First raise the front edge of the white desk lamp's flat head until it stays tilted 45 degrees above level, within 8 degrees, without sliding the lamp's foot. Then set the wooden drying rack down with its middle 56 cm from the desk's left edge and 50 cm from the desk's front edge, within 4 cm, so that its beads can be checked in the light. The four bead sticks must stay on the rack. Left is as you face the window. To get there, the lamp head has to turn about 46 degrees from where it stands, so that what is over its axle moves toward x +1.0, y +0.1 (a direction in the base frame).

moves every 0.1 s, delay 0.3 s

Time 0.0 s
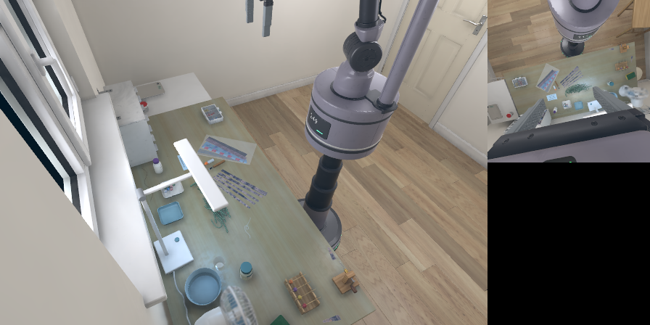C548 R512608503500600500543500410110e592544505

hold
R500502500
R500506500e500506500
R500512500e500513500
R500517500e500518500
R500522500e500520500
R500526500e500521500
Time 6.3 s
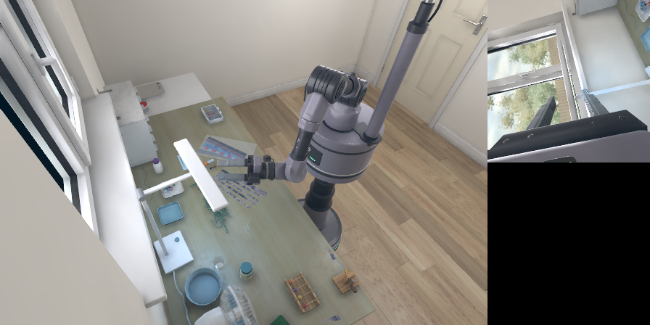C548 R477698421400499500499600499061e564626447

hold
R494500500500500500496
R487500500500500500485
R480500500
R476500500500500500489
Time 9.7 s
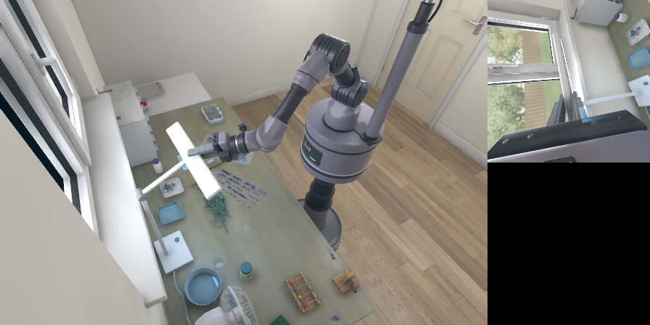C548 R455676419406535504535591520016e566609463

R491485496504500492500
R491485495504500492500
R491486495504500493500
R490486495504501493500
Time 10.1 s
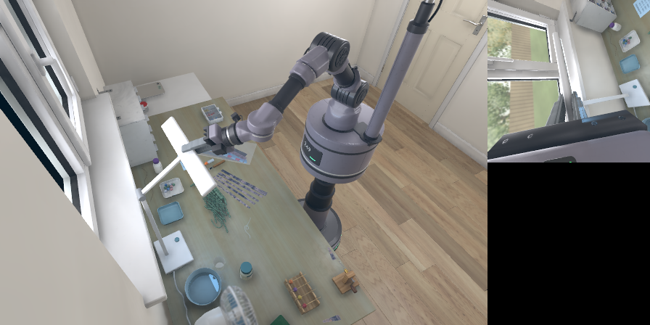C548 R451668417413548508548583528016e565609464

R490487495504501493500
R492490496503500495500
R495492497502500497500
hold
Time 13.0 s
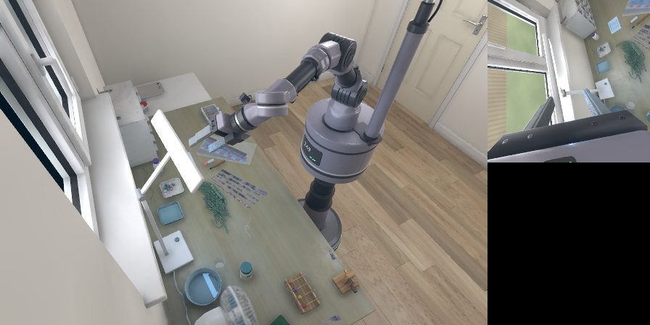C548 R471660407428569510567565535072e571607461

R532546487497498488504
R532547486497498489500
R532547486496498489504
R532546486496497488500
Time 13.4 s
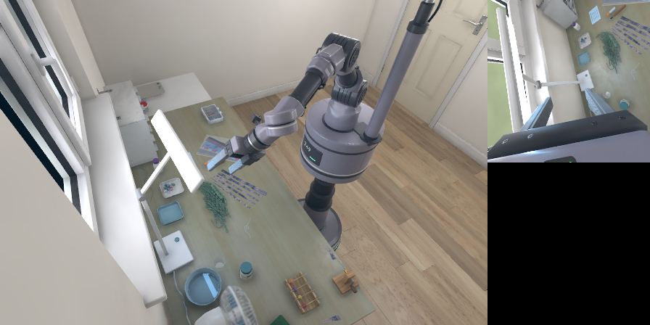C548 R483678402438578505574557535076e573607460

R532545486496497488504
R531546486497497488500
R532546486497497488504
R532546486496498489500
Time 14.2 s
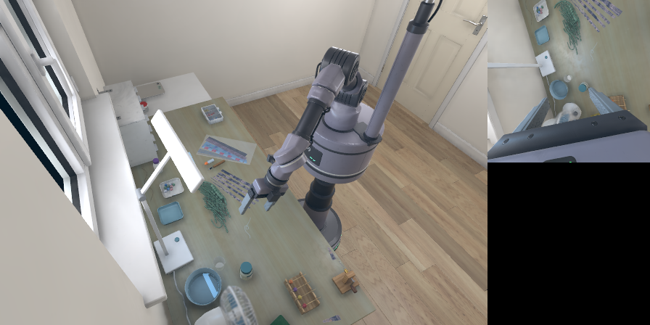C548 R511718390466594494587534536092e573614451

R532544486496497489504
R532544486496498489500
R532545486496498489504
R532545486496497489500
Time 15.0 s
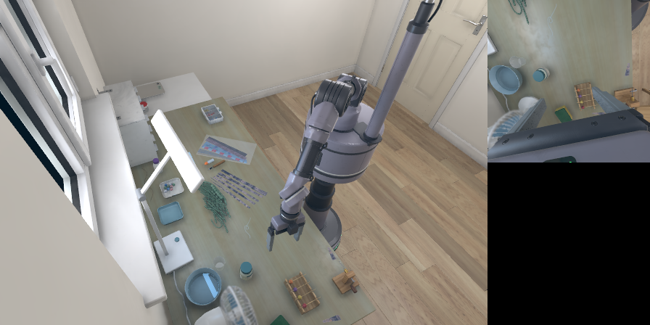C548 R539758378497599485591509541107e569635438

R509550492
R505540494498500499500
R502528496
R500515498
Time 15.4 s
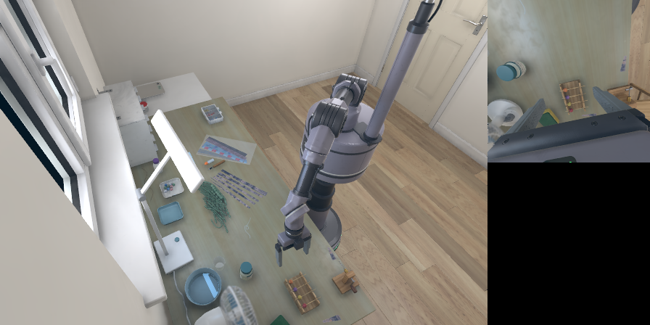C548 R549778373508598482591500542110e569651432

R500506499
hold
hold
R500505498
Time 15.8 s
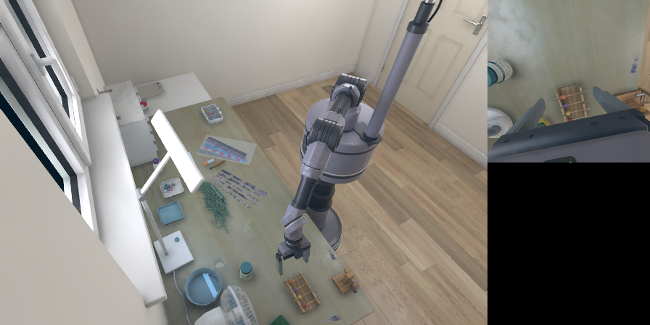C548 R551791371509598481590500543110e568664430

R501512497500500500492
R502518496
R502521495500499500489
R502521496
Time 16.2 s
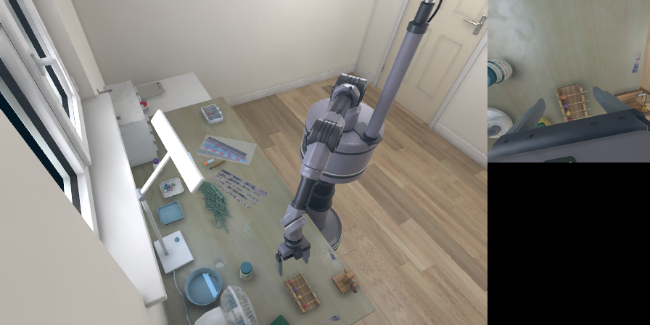C548 R551793371509598480591500542110e568665430

R502518496499500500491
R502516496
R502516497
R501515497
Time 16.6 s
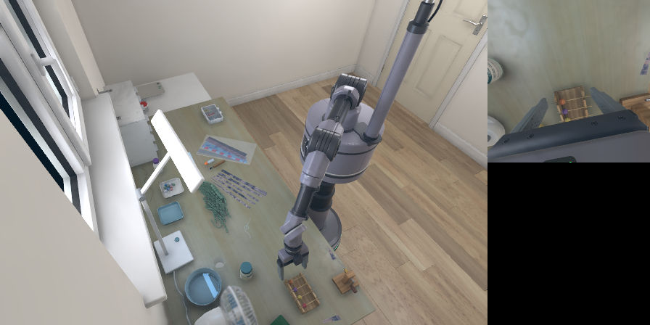C548 R552801369510598481590499543099e569675429

R501512497
R501506498
R500502500500500500497
hold
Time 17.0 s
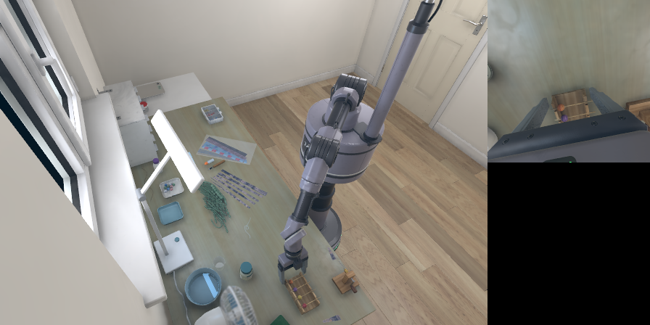C548 R552808368510598481590499543095e570683430

R500500500
R500500500500501500460
R500500500500501500460
R500500500500500500490
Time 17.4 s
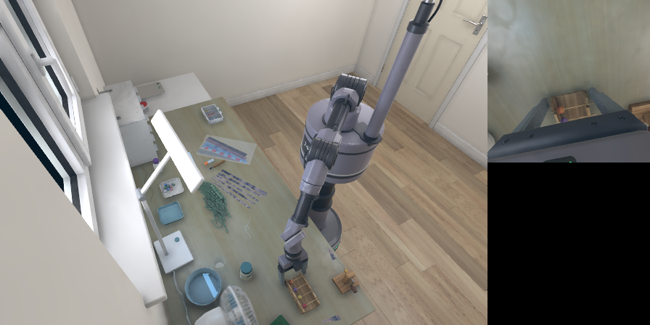C548 R552810368510598481590500543092e570685430

R500499500500500500490
R500494500500500500490
R500487500
R500480500
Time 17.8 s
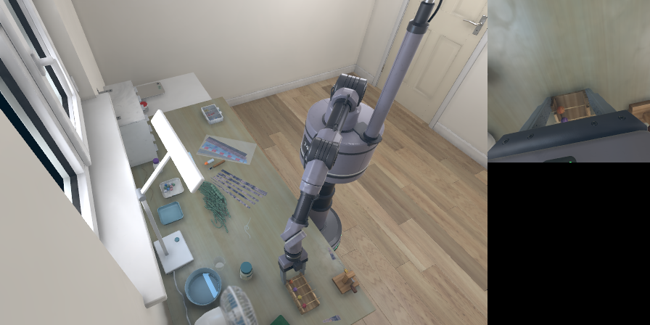C548 R552810368510598481590500543078e570685430

R500475500
R500478500
R500484500
R500491500
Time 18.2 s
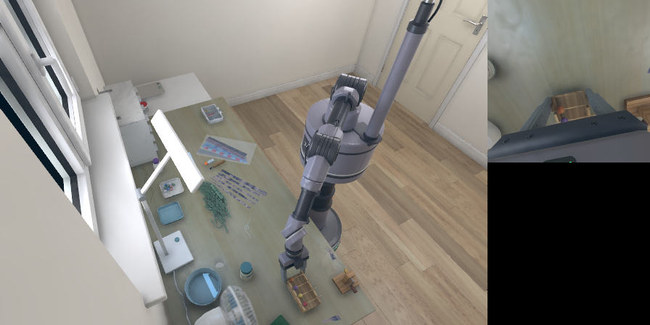C548 R552803367509598480590500543078e570679429

hold
hold
hold
R497494502500501498500
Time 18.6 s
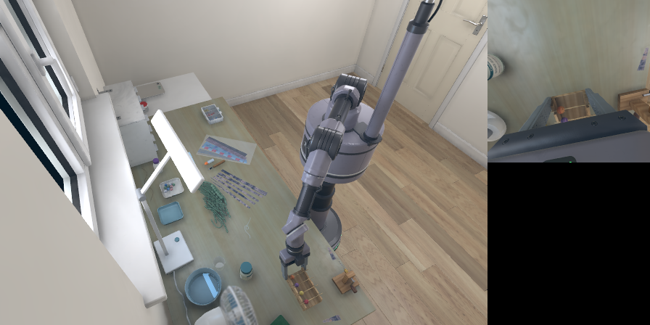C548 R552797368510598481590500543078e570672429

R492488506501503496500
R486479510502506493500
R482472514504508490500
R477471517504511489500
R473474519503514490500
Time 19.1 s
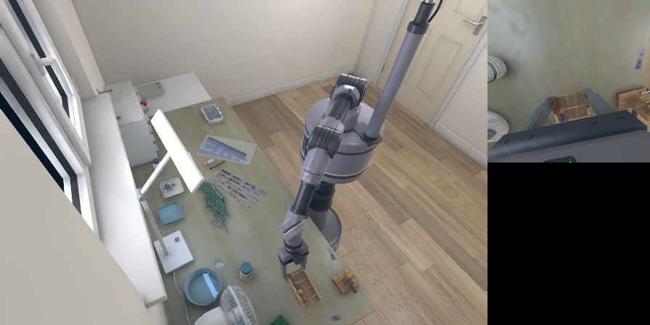C548 R551795369512597481591497541078e568670429

R471484520502516493500
R471493520501518497500
R472499519501518499500
R472500518501518500500
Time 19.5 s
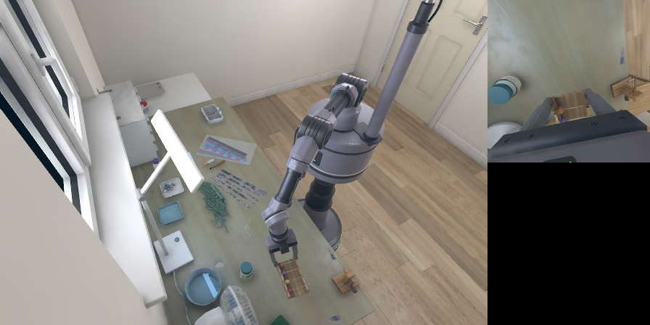C548 R539782377523596482596481521078e557662437

R473500518500518501500
R473499519500518501500
R473499519500518500500
R473500518500518500500
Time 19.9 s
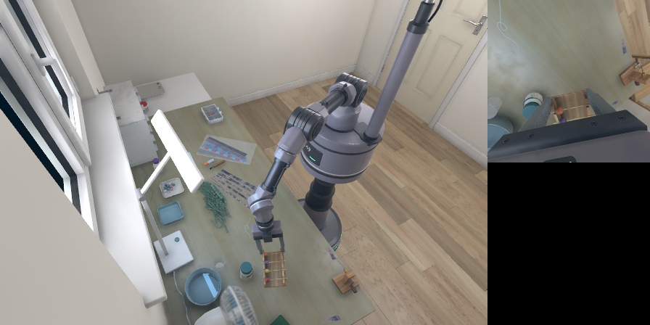C548 R527781385519595477597479493078e551659443

R473500518500517500500
R473500518500517501500
R473500518500518501500
R473500518500518500500
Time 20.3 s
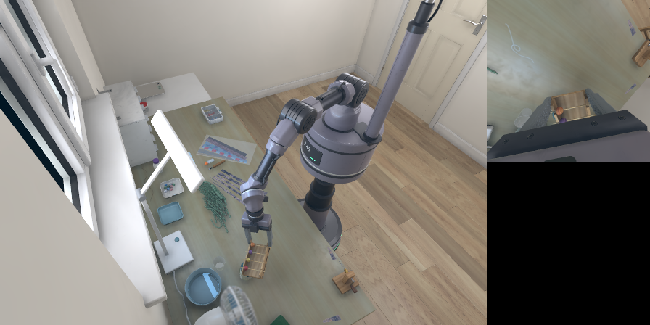C548 R516781392513595473593479470078e546657448

R473500519500518500500
R472500519500518501500
R471501519501518501500
R470505519501518501500
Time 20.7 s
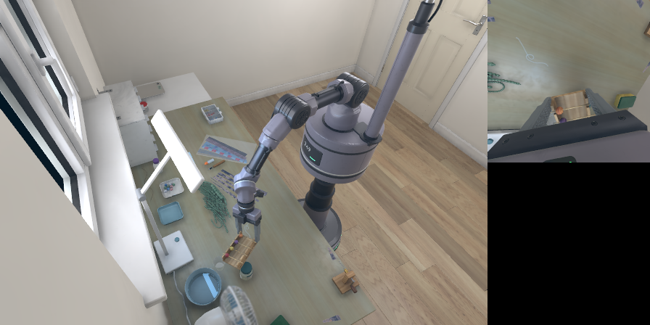C548 R504781400505595470581478445078e542656453

R469517519503517503500
R468528517506516504500
R469535514508514505500
R473537511508511507500
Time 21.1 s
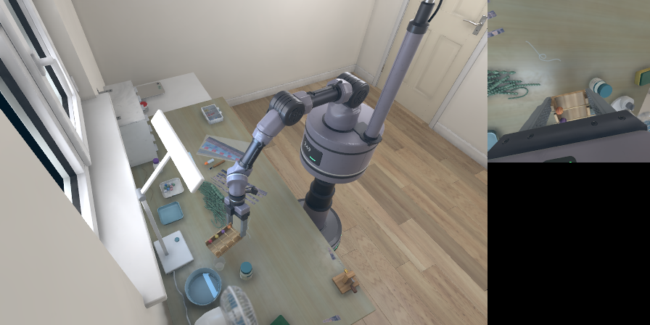C548 R489783410495596472560480423078e537661459

R482534506507507507500
R491529502505503505500
R497524500504501504500
R499519500503500503500
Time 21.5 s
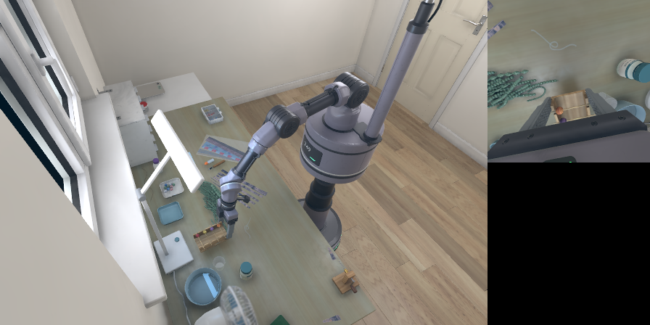C548 R478797416486598483546491411078e536676459

R500514499
R501510499
hold
R499501499
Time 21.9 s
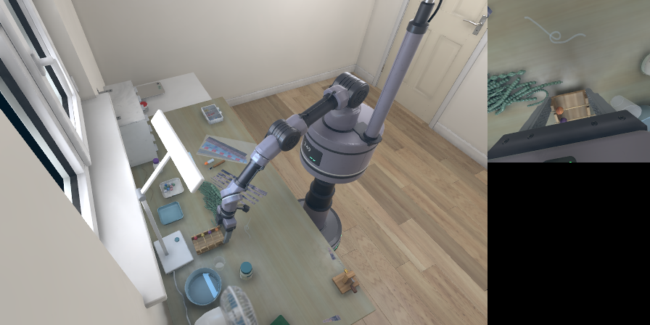C548 R475808417481598490543499410078e540693458

R500501500
R500501500
hold
R500502500500500500521
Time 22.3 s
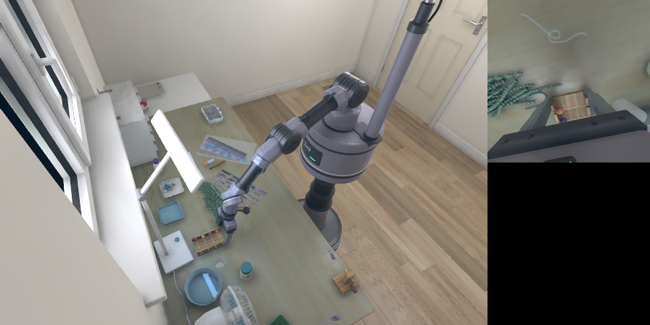C548 R475810416481598490543500410078e540694458

hold
hold
hold
hold
hold
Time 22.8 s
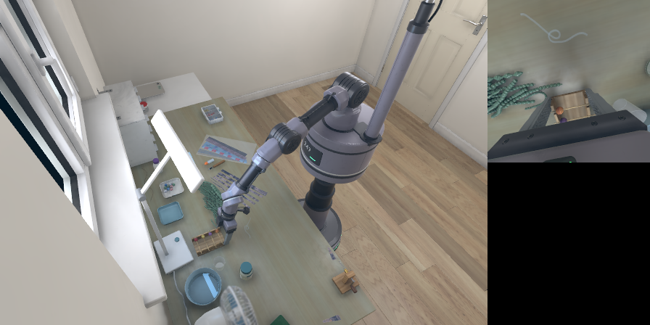C548 R476810416480598490543500410078e540694458

R500498500
R501493500
R503486501
R505477502
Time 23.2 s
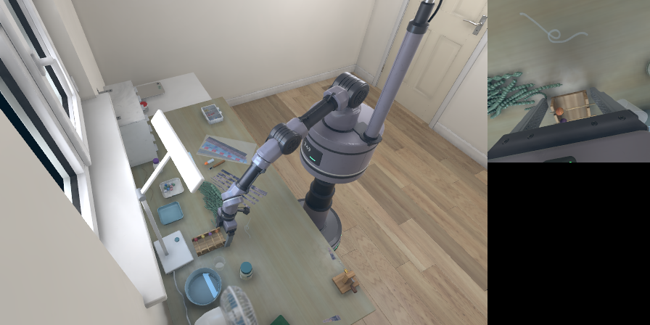C548 R476810416480598490543500410099e540694458

R508471504501500499504
R513468507501500498500
R518467509502500497509
R522468510502500496500
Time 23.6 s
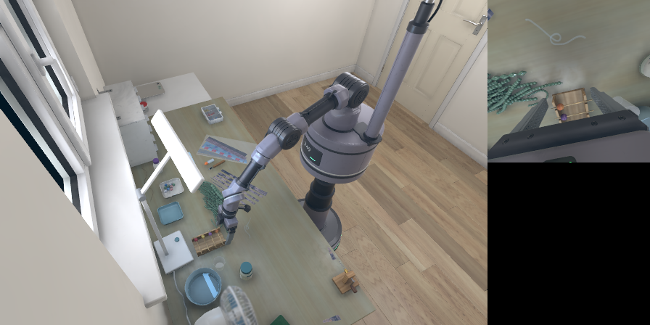C548 R477804417480597490543500410099e539684457

R522471510502500496503
R518478509502500496500
R512486506
R506493503
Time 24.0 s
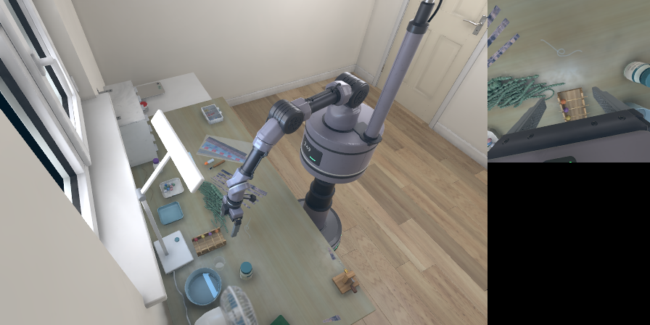C548 R484790420482598491543500410108e538663456

hold
R500500500501500499500
hold
hold
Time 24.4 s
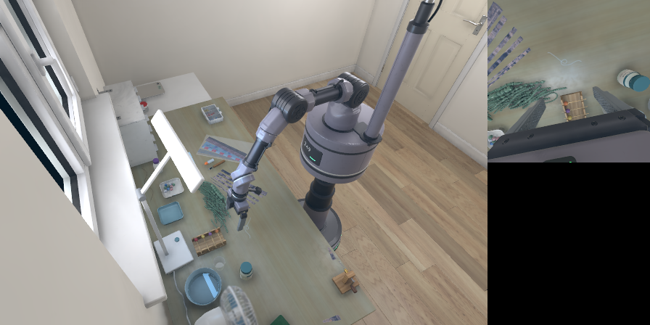C548 R490783423485599492543500410110e540653457

hold
hold
hold
hold
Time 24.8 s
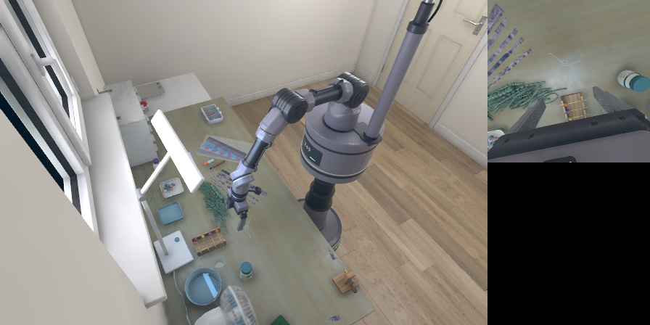C548 R490783423486599493543500410110e540654457

hold
hold
hold
hold
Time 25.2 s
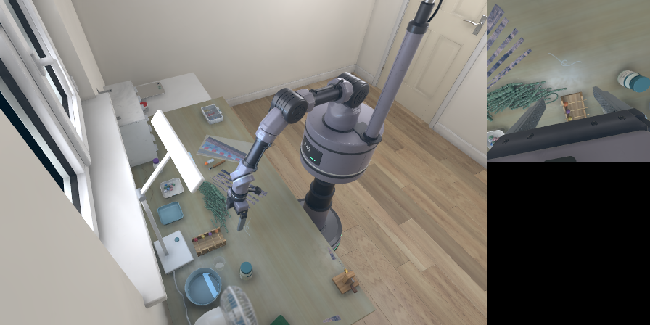C548 R490783423486599493543500410110e540654457

hold
hold
hold
hold
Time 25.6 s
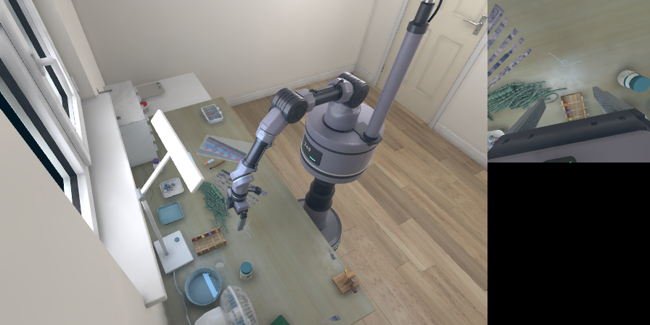C548 R490783423486599493543500410110e540654457

done
